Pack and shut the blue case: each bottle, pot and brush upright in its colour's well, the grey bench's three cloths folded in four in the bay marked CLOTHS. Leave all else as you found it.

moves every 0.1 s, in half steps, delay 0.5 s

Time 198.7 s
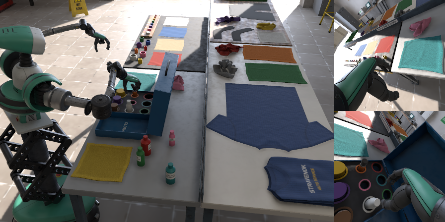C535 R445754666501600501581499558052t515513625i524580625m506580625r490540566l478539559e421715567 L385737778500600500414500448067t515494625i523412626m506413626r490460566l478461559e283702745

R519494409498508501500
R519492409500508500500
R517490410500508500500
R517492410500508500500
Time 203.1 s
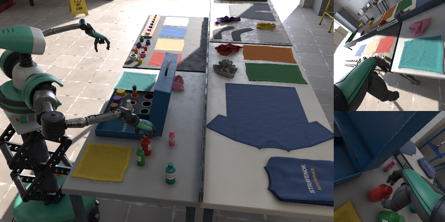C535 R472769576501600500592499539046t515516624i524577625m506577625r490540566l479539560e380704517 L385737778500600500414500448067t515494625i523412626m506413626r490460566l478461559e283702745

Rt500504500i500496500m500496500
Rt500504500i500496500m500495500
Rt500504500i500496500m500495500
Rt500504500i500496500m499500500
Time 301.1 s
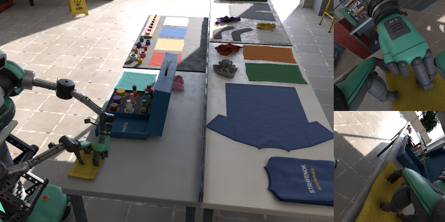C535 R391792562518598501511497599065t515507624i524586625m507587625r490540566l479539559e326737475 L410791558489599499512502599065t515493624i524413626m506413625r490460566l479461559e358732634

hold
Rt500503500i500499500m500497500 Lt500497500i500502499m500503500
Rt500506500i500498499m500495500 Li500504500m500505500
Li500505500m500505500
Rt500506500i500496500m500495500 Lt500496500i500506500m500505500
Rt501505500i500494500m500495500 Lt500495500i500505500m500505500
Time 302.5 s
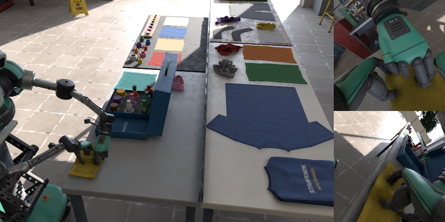C535 R391792562518598501511497599051t514513624i523581625m507578625r490540566l479539559e326737475 L410792558490599499512503599052t515489624i524422625m506422625r490460566l479461559e358732633

Rt500504500i500495500m500494500 Lt500495500i500505500m500505500
Rt500504500i500495500m500494499 Lt500495500i500505500m500505500
R499506498t501504500i500496500m500494499 Lt500495500i500506500m500504500
Rt501504500i500496500m500494500 Lt500495500i500506500m500504500
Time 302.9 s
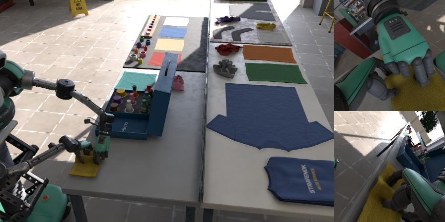C535 R391792562518598501511497599042t515517624i523575625m507572626r490540566l479539559e326737475 L410792558490599499512503599042t515484624i524428625m506428625r490460566l479461559e358732633

Rt501504500i500496500 Lt500495500i500506500m500504501
Rt501504500i500496500m500495500 Lt499494500i500506500m500504501
Rt501505500i500496500m500494500 Lt499494500i500506500m500505501
Ri500496500m500494500 Lt500494500i500507500m500505500
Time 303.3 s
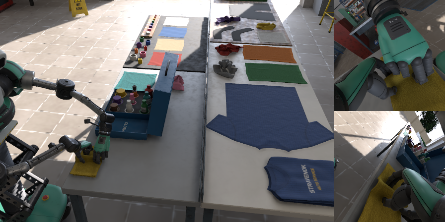C535 R391792562518598501511497599033t514520624i524570625m507566626r490540566l479539559e326737475 L410792558490599499512503599031t515480624i524434626m506434625r490460566l479461559e358732633

Rt500505500i500496500m499494500 Lt500493500i499507500m500506500
Rt500505500i500496500m499494499 Lt500493500i499508499m500506500
Rt500505500i500496500m500493499 Lt500492500i499509498m500506500
Rt501506500i500496500m500493499 Lt500496499m500507499
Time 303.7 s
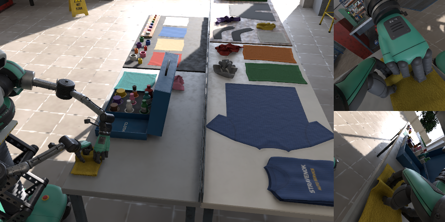C535 R391792562518598501511497599024t515524624i524565625m507560626r490540566l479539559e326737475 L410792558490599499512503599021t515475625i524440626m506439625r490460566l479461559e358732633

Rt501507500i500496500m500493499 Lt500492498i499505498m500503498
Rt501503500i500495500m500498499 Lt501481495i497510497m499507496r500500498l500499499
Rt501503499i500495500 Lt502472491i495514495m498511494r500500497l501500497
Ri500494500 Lt503466488i494517493m498514493
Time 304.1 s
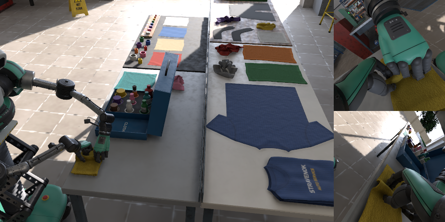C535 R391792562518598501511497599015t514527624i523560625m506555626r490540566l479539559e326737475 L410792558490599499512503599012t515472626i524446627m507444626r490460566l479461559e358732633

Ri500493499 Lr500500497l501499497
Ri500492498 Lt503468488r500500497l501499497
Rt501510498i499495498m499494497 Lm500513493
Rt502520495i497492497m498490495r500500498l500500498 Lr500500497l500500498
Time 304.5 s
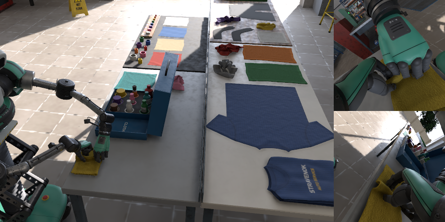C535 R391792562518598501511497599012t514528626i524557626m507552627r490540566l479539559e326737475 L410792557490599499512503599010t515472626i525448626m507446626r490460566l479461559e358732633

Rt504529490i496489495m498486492r500500497 Ll500500498
Rt504530489i496487494m498485492r500500497l500500497 Lr500499497l500500498
Rr500500497 Ll500499498
Rr500500497l501501498
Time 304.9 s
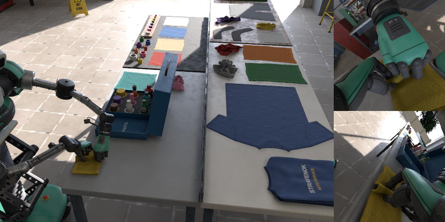C535 R391792562518598501512497599010t514527625i525552626m507553627r490540566l479539559e326737475 L410792557490599499512503599006t515470626i526450626m505448625r490460562l479460555e358732633

R497506499t504529489i496487494m496485492r500500497l501501498 Lr499499498
Rr500500497l500501498 Ll500499499
Ri497486494l500500498
Rm497484492r500501497l500500498 Lr500498499
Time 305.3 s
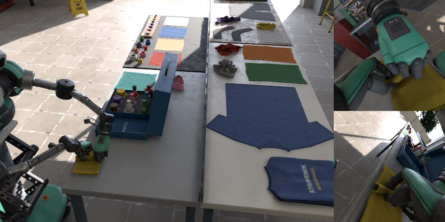C535 R391792562518598501511497599006t514531624i524551625m506552626r490540564l479540557e326737475 L410792557490599499512503599005t515470626i526450626m504449625r490460559l479460553e358732633

Rl500501498
hold
Rr500501499l500501499
L502504504
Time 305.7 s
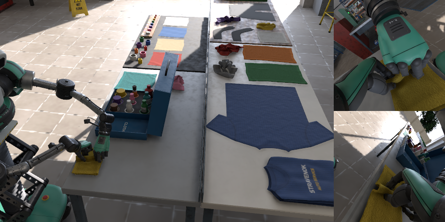C535 R391792562518598501511497599006t513531624i521551625m507552626r490540560l479541554e326737475 L410792557490599499512503599005t515470626i526450626m504449625r490458557l479459551e358732633

Rr499501499l500500499
Rr499501499
hold
Rr500502499
hold
R497504499
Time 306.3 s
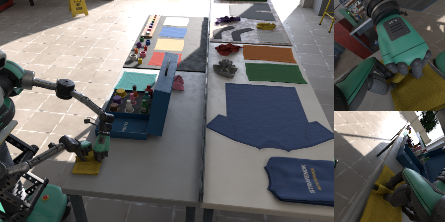C535 R392792562518598501512497599005t514530625i525550625m508551627r490541557l478542551e326737475 L410791558490599499512503599005t515470626i526450626m504449625r490457556l478458551e358732634

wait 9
R497498499 L504498503
R497492499 L504490503
R497486499 L502484504
R497482499t503530489 L501480502
R497480499 L501478502
R497480499 L503478501
R497480499 L503480501
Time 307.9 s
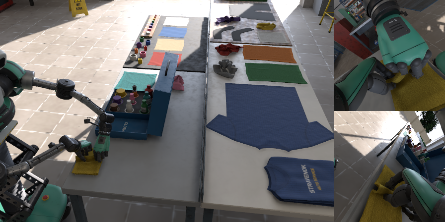C535 R392792562518598501511497599005t514530625i525550625m508551627r490543556l478542551e326737475 L410791558489599499512503599005t516469626i526450626m504449625r490457556l478458551e358732634

R497478499m496483491 L503478501
R497472499i495486494 L503470501
R497464499 L501462502
R497458499e505478496 L501456502e504476509
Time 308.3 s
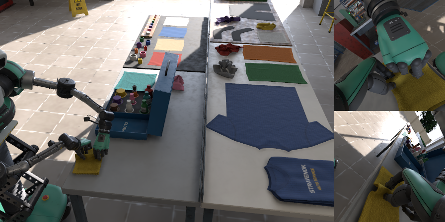C535 R391788562518598501511497599005t514531625i525550625m508551627r490543556l478542551e326736475 L410788558489599499512503599005t516469626i526450626m503449625r490457556l478458551e358730635

R496456502t503531489e505476496 L503454501e505474506
R496456502 L503454501
R497458499t503531488 L504456503
R497456499t503531488 L504454503
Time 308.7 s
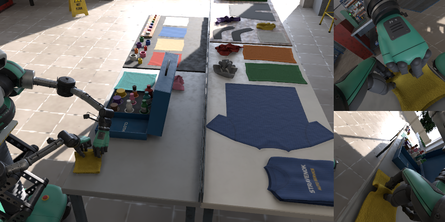C535 R392784562518598501511497599005t515531625i525550625m508551627r490543556l478542551e327734474 L410783557489599499512503599005t516469626i526450626m503449625r490457556l478458551e359728636

R497456499t503532488 L501454502
R498456501 L503454501
R496456502 L503454501
R496456502i493486494 L503454501
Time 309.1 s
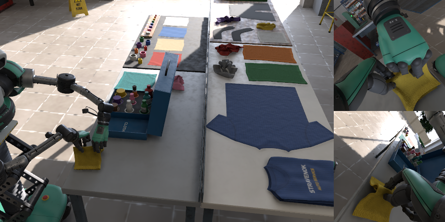C535 R391773562518598501512497599005t515530625i526549625m508551627r490543556l478542551e328729473 L410773558489599499512503599005t516469626i526450626m503449625r490457556l478458551e360723637

R496456500 L501454502
R497456499 L501454502e503474501
R497458499 L503454501
R496464502 L504462503
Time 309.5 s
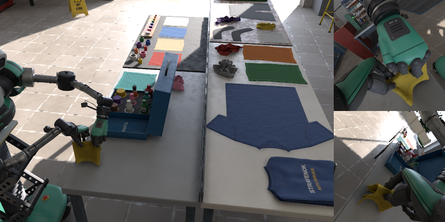C535 R392765562518598501512497599005t515531625i526549625m508551627r490543556l478542551e329727473 L410765558489599499512503599005t516469626i526450626m503449625r490457556l478458551e360720638

R496474502e502484499 L501474502
L501484502
R497494499
hold
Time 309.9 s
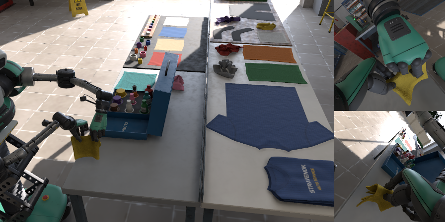C535 R391757562518598501512497599005t515530625i526548625m508551627r490543556l478542551e330723473 L410755558489599499512503599005t516469626i526450626m503449625r490457556l478458551e361716638

L503498501
hold
hold
hold
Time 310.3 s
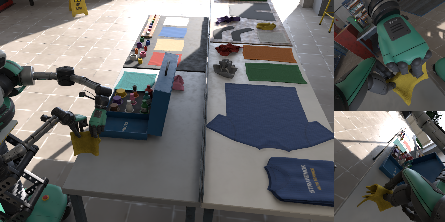C535 R392751562518598501512497599005t515530625i526548625m508551627r490543556l478542551e330720474 L410750558489599499512503599005t516469626i526450626m503449625r490457556l478458551e361713638

hold
hold
hold
hold
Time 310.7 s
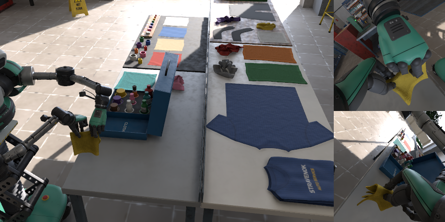C535 R392751562518598501512497599005t515530625i526548625m508551627r490543556l478542551e330720474 L410750558489599499512503599005t516469626i526450626m503449625r490457556l478458551e361713638

hold
hold
hold
hold
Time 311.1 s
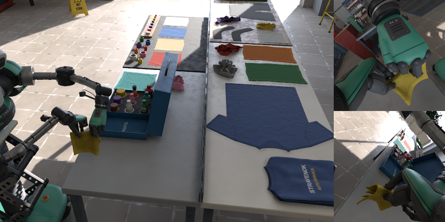C535 R392751562518598501512497599005t515530625i526548625m508551627r490543556l478542551e330720474 L410750558489599499512503599005t516469626i526450626m503449625r490457556l478458551e361713638

hold
hold
hold
hold
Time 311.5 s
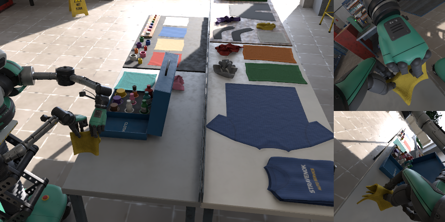C535 R392751562518598501512497599005t515530625i526548625m508551627r490543556l478542551e330720474 L410750558489599499512503599005t516469626i526450626m503449625r490457556l478458551e361713638

hold
R500506500 L505504502
R504514500 L511510499
R511522499 L515520499
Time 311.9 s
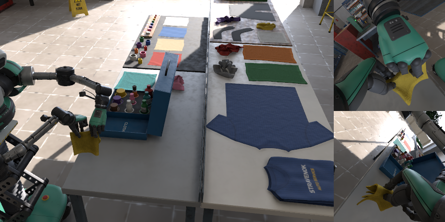C535 R392751562518598501512497599005t515530625i526548625m508551627r490543556l478542551e330720474 L410750558489599499512503599005t516469626i526450626m503449625r490457556l478458551e361713638

R514528498 L520526500
R516530497 L521530499
R517530499 L521530499
R517532499 L520528500
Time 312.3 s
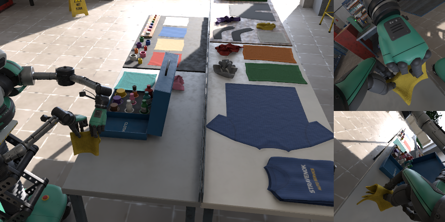C535 R392751562518598501512497599005t515530625i526548625m508551627r490543556l478542551e330720474 L410750558489599499512503599005t516469626i526450626m503449625r490457556l478458551e361713638

R516530497 L520528500
R512524497 L518524500
R508518498 L512516501
L505506502
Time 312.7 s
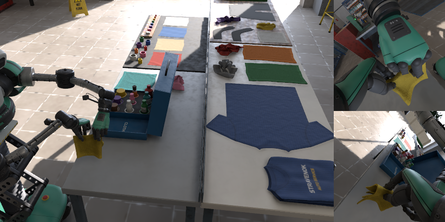C535 R395757561518598501512497599005t515530625i526548625m508551627r490543556l478542551e331723475 L414756557489599499512503599005t516469626i526450626m503449625r490457556l478458551e361715634

L503500501
hold
hold
hold
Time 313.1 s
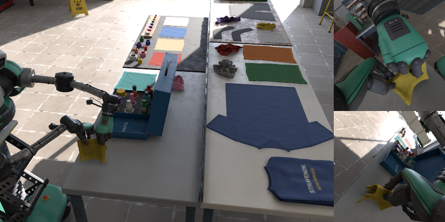C535 R399763561518598501512497599005t515530625i526548625m508551627r490543556l478542551e332725477 L418762557489599499512503599005t516469626i526450626m503449625r490457556l478458551e361717628

hold
hold
hold
B502501500
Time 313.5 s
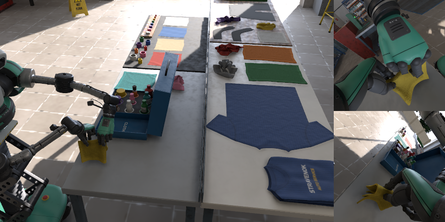C535 R400764561518598501512497599005t515530625i526548625m508551627r490543556l478542551e332726477 L419763557489599499512503599005t516469626i526450626m503449625r490457556l478458551e361718627

B507504500
R498502501 B514509500
B521514500
B527518500
